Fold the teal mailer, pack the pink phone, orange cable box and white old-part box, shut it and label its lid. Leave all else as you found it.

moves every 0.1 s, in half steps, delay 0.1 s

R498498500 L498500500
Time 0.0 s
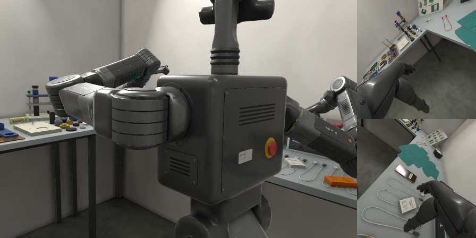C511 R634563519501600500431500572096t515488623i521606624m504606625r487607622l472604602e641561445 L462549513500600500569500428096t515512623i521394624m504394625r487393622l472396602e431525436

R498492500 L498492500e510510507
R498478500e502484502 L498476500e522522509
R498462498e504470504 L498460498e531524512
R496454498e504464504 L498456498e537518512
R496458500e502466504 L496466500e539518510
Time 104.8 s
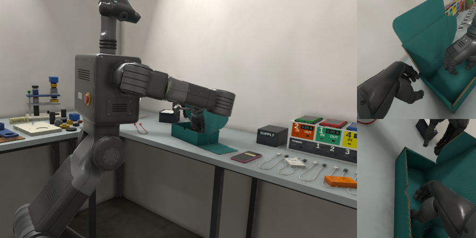C511 R532595606514599490499510599030t515524624i521568624m504570625r488570622l472572609e546535512 L513574644523596483405518473032t515477625i521429625m504430626r487430622l473428609e403550650

Ri502533501 L504502504
Ri502532501
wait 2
Ri502531501
hold
L504506504
Ri503530501
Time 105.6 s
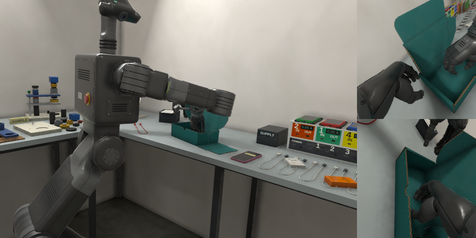C511 R532595606514599490499510600030t515524624i521568624m504570625r488570622l472572609e546535512 L513574645523595481405517475032t515477625i521430625m504430626r487430622l473428609e403550650

hold
L502502504
Ri502529501
Ri502529502
L484498491e480488503
L450492469
Ri502529501 L427486444
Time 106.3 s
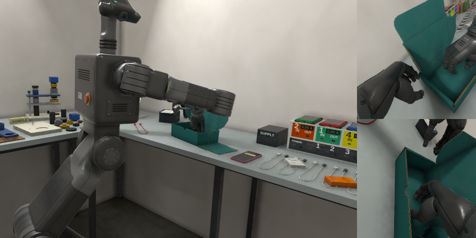C511 R532595606514599490499510600030t515524624i521567624m504570625r488570622l472572609e546535512 L512574645523595481405517475032t515477625i521430625m504430626r487430622l473428609e402549650

L434486424
R502520498i502530501 L469488416502504502500
R502504500i502530501 L513496419506510506500
R502476504 L544498424512518509500
R504438504e508456504 L554500435515524513500
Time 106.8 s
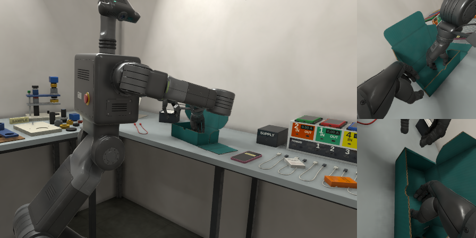C511 R532595606514599490499510599031t515524624i521570625m504570625r488570622l472572609e546534512 L500571628522596482404517476032t515477625i521430625m504430626r487430622l473428609e394547650

R508402494i500492500 L553500447519528515500
R513392475500498498500i499478500 L556502463521530515500
R527414451502498496500i498477500 L559508483521530513500
R548448429506496494500i499486499 L560516503521530513500
R563482411508494494500 L553530513521530515500
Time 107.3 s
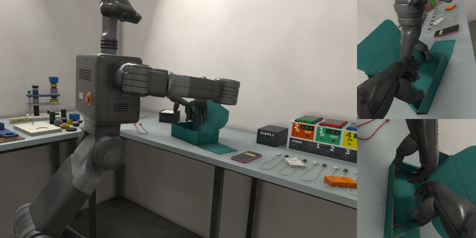C511 R534576604515598489499511599036t515524624i522580626m504570625r488570622l472572609e550523508 L514573616507600494400507501032t515477625i521430625m504430626r487430622l473428609e420551649

R570498404508494492500i500497500e517502385 L539546512521530515500
R567504406508494492500i500499500e508500386 L522562505519528513500
R563512407508492492500e500504388 L506572500519526511500
R559520413508494492500e492512395 L498572498516520509500
R552520425506494492500e487512411 L498558498
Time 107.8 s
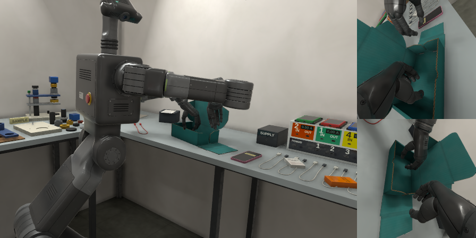C511 R553573579522598498493503600031t515524624i521570625m504570625r488570622l472572609e553523478 L524587619494599514405490529032t515477625i521430625m504430626r487430622l473428609e432551645

R539516444504496494500e488508437 L498546500
R520510471e494502470 L496536500
L494532502
Li501495502
hold
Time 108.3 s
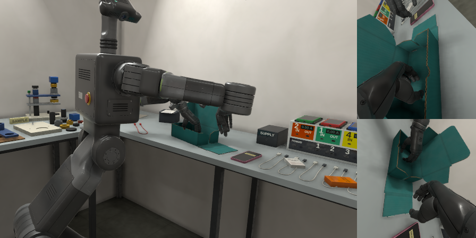C511 R561577566526597503491500600031t515524624i521570625m504570625r488570622l472572609e551524464 L525595618495598517406490533029t515477625i520435624m504430626r487430622l473428609e432554644

Li501492503m499499500
Li502491503
Li502489503
Li502488503
R498498504 L488530503i502487503
R498498506 Li502486504
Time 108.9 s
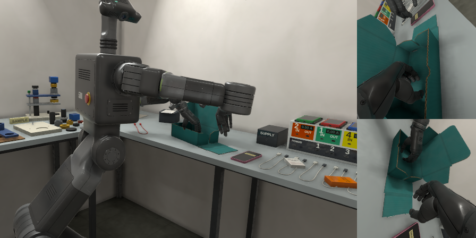C511 R561576567526597502491500600031t515524624i521570625m504570625r488570622l472572609e551524465 L525595618496598517406490533029t515477625i521435624m503430625r487430622l473428609e432554644

hold
Li502485504
Li502484503
R500500502 Li502483503
Li502482502
Rt500497501i499504501m500498499 Li502481502
Rt500488502i498514502m501486490r500493497l501497500 Li502480502
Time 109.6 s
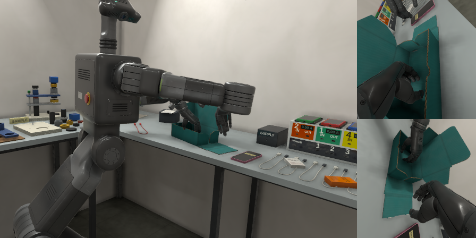C511 R561576567526597503491500600031t515524624i521570625m504570625r488570622l472572609e551524465 L525594618496599517406491533030t515477625i521434625m503430625r487430622l473428609e431554644

Rt500475501i496526501m502476472r501474479l504480492 Li502480502
Rt500471499i495528498m502477461r502471462l507467474 Li502480502
Rt500476497i496521496m502488465r504482455l505472458 Li502479502
Rm501496480r502494470l504488461 Li502479502
Rm500499491r500499486l500499478 Li502478502
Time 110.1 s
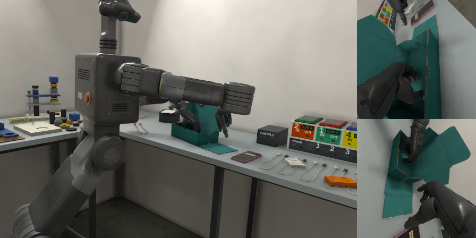C511 R561576567526597502491500600067t515491624i515603625m506543582r490540577l479538574e551524465 L524594618496599517406491533030t515477625i521433625m503430625r487430622l473428609e431554644

Rm500500495r500499493l501501492
Rt500501500i500498500m500501496r500500495l500501497 Li502477502
R506506500502502500500t501507501i500493501
R508516496502506502500t501512501i500488501 Li502477502
R510522495502508502500t500513500i500490500 Li502476502
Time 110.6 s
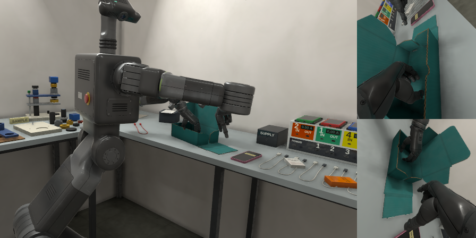C511 R561577567526597503492499600063t515493624i515598626m506543574r490540567l478539559e551524465 L524594618496599517406491533031t515477625i521432624m503430625r487430622l473428609e431554644

R510522495502508500500t500512495
R510522493502508500500t500512488i500492491
R510522493502506502500t500512483i500489483
R510522495504506502500t500507489i500490485
R510524497504508500500t499505498i500496499m500500499r500501499 Li502475502
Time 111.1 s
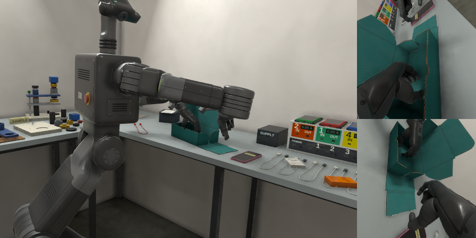C511 R563583565525597503498497600033t516514611i515580614m506543574r490540567l478539559e550527462 L524594618496599517406491533031t515477625i521432625m503430625r487430622l473428609e431554644

R510524497502508500500t500500499i500501499m500501500
R510524497502508502500t500502500i500498498m500501500
R510522497502508502500t501509497i502489493m500500498r500500498l501500498
R508524496502508502500t501516496i503483493m500500497r500500497
R506524498502508500500t500499498i500502498m500499501r500500501l500500501
